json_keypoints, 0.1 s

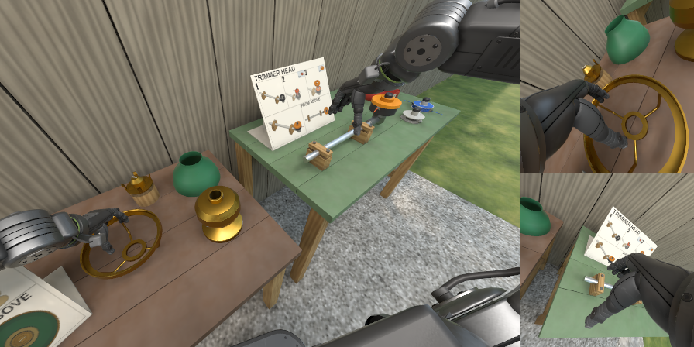R 469 -329 1061, 0 0 -100, 100 0 0, 81, tips 13 -10 103, 18 89 104, 3 90 105, -11 90 102, -24 88 86. L 473 267 822, 0 0 -100, -99 16 0, 74, tips 13 4 104, 20 -82 106, 5 -83 105, -8 -33 56, -18 -33 50. Base. Camera 131 -23 1288, 68 -20 -70, -28 -96 0
{"right": {"points": [469.2, -328.8, 1180.8, 418.5, -328.7, 1060.9, 519.1, -328.7, 1060.6], "thumb": [12.5, -10.4, 103.3], "index": [17.7, 89.0, 104.3], "middle": [3.3, 89.6, 105.3], "ring": [-10.5, 89.9, 102.2], "little": [-23.7, 87.8, 85.8]}, "left": {"points": [472.6, 266.6, 942.0, 426.7, 273.9, 821.9, 519.3, 259.3, 822.2], "thumb": [12.9, 3.8, 104.5], "index": [19.6, -82.3, 105.6], "middle": [5.2, -82.8, 105.2], "ring": [-8.4, -33.4, 55.8], "little": [-17.9, -32.8, 49.9]}, "base": [0.0, 0.0, 0.000]}

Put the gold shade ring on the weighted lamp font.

{"right": {"points": [469.0, -328.6, 1181.1, 418.5, -328.6, 1061.1, 519.1, -328.5, 1061.0]}, "left": {"points": [472.5, 266.7, 937.3, 426.7, 273.9, 817.2, 518.9, 259.4, 817.5], "thumb": [12.9, 3.5, 104.3], "index": [19.6, -82.1, 105.4], "middle": [5.2, -82.7, 105.2], "ring": [-8.4, -33.5, 56.0], "little": [-17.4, -32.8, 50.6]}, "base": [-0.1, 0.0, 0.000]}
